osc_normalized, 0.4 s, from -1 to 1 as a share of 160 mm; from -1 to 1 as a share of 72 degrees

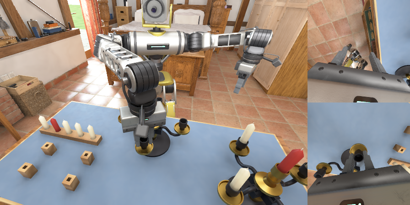R 608 -111 145, -1 0 -100, 16 -99 0, 26. L 370 340 166, 0 0 -100, 66 -75 0, 67. Base. Camera 889 -120 488, -80 10 -59, 12 99 1

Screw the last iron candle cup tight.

[0.003, 0.000, 0.006, -0.002, -0.002, -0.692, 1.00, 0.000, 0.000, 0.000, 0.000, 0.000, 0.000, -0.22, 0.000, 0.000, 0.000]
